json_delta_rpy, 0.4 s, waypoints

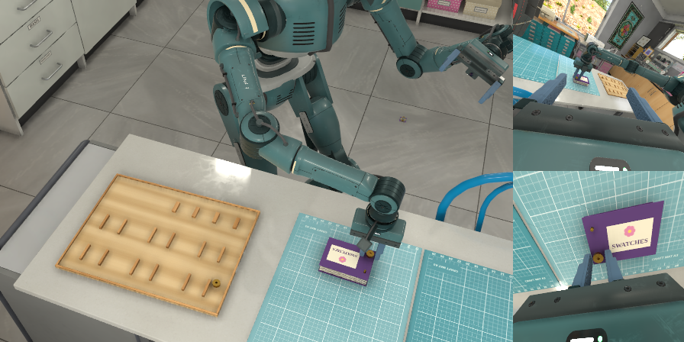R 595 -214 48, -1 0 -100, -82 -58 1, 24. L 464 168 287, 23 -97 -7, -92 -24 32, 110. Base. Camera 1038 -866 1136, -55 40 -74, 58 81 0

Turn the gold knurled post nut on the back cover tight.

{"right": {"position": {"x": 0.5, "y": 0.6, "z": -0.3}, "rotation": {"roll": 0.6, "pitch": -0.3, "yaw": 48.6}}, "left": {"position": {"x": -0.1, "y": 0.0, "z": 0.2}}}
